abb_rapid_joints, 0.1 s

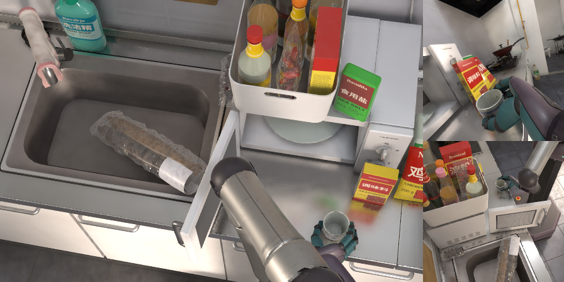R joints 7 113 0 100 78 -85 94, 235 -246 801, 54 -73 -42, -69 -67 27, 59, tips 14 9 124, 21 86 125, 4 81 125, -12 78 122, -27 87 109. Torso joints 861. Camera -64 231 2476, 37 -19 -91, -56 -83 -6
MoveAbsJ [6.6,113.0,-0.3,99.5,78.4,-85.4,94.1], vmax, fine, tool0;
g_MoveTo 59.1;
Set_thumb [14.5,9.4,124.5];
Set_index [20.9,85.7,125.5];
Set_middle [4.0,81.3,125.4];
Set_ring [-12.3,78.1,121.6];
Set_little [-27.4,87.2,109.0];
Set_torso [860.9];

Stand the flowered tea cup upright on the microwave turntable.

MoveAbsJ [3.2,110.7,-2.4,105.5,73.7,-86.9,97.7], vmax, fine, tool0;
g_MoveTo 44.6;
Set_thumb [15.3,24.3,123.5];
Set_index [20.8,77.4,125.4];
Set_middle [4.2,75.0,124.5];
Set_ring [-12.3,77.5,121.6];
Set_little [-27.4,86.2,109.0];
